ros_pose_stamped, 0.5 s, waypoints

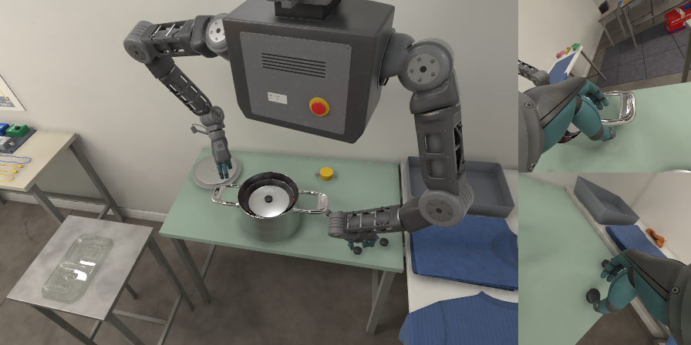R 36 -185 50, 0 1 -100, 71 -70 0, 49, tips 15 15 124, 24 79 125, 6 79 125, -10 40 66. L 36 392 217, 1 2 -100, 71 71 2, 47, tips 15 -16 124, 24 -78 125, 7 -78 125, -10 -41 66. Base. Camera -692 -292 1171, 58 40 -71, 47 -87 -11
right_pose: {position: {x: 0.0357, y: -0.1847, z: 0.0502}, orientation: {x: -0.923, y: -0.384, z: -0.002, w: 0.003}}
right_gripper: {position: 0.0489}
right_thumb: {thumb_x: 0.0149, thumb_y: 0.0150, thumb_z: 0.1243}
right_index: {index_x: 0.0237, index_y: 0.0788, index_z: 0.1253}
right_middle: {middle_x: 0.0063, middle_y: 0.0790, middle_z: 0.1251}
right_ring: {ring_x: -0.0102, ring_y: 0.0404, ring_z: 0.0663}
left_pose: {position: {x: 0.0363, y: 0.3918, z: 0.2173}, orientation: {x: -0.383, y: -0.924, z: -0.009, w: 0.000}}
left_gripper: {position: 0.0471}
left_thumb: {thumb_x: 0.0148, thumb_y: -0.0157, thumb_z: 0.1243}
left_index: {index_x: 0.0236, index_y: -0.0776, index_z: 0.1253}
left_middle: {middle_x: 0.0067, middle_y: -0.0778, middle_z: 0.1254}
left_ring: {ring_x: -0.0098, ring_y: -0.0406, ring_z: 0.0658}
base: {forward: 0.0000, left: 0.0000, turn_left: 0.000}

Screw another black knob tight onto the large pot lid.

right_pose: {position: {x: 0.0322, y: -0.1807, z: 0.0101}, orientation: {x: -0.923, y: -0.385, z: -0.003, w: -0.002}}
right_gripper: {position: 0.0492}
right_thumb: {thumb_x: 0.0152, thumb_y: 0.0154, thumb_z: 0.1245}
right_index: {index_x: 0.0238, index_y: 0.0792, index_z: 0.1255}
right_middle: {middle_x: 0.0063, middle_y: 0.0791, middle_z: 0.1252}
right_ring: {ring_x: -0.0102, ring_y: 0.0404, ring_z: 0.0664}
left_pose: {position: {x: 0.0362, y: 0.3915, z: 0.2173}, orientation: {x: -0.383, y: -0.924, z: -0.009, w: 0.001}}
left_gripper: {position: 0.0469}
left_thumb: {thumb_x: 0.0150, thumb_y: -0.0152, thumb_z: 0.1243}
left_index: {index_x: 0.0235, index_y: -0.0785, index_z: 0.1252}
left_middle: {middle_x: 0.0066, middle_y: -0.0777, middle_z: 0.1255}
left_ring: {ring_x: -0.0099, ring_y: -0.0408, ring_z: 0.0650}
